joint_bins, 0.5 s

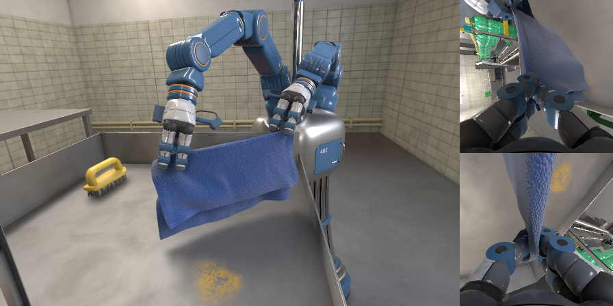R joints 50 35 -20 59 12 40 -49, 347 -790 1098, 29 -41 -86, 86 -28 42, 0, tips 0 -13 116, 16 7 119, -17 7 119. L joints -60 86 -4 33 18 24 -13, 404 -544 1127, 25 -80 -54, -41 42 -81, 0, tips 0 3 115, 17 -5 118, -20 -10 120. Torso joints 253. Camera 812 -989 1275, -77 56 -32, 60 80 -4

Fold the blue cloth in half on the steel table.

145 100 140 193 135 86 100 0 128 128 128 128 128 128 128 128 128 124 99 142 198 138 111 135 0 128 128 128 128 128 128 128 128 128 128
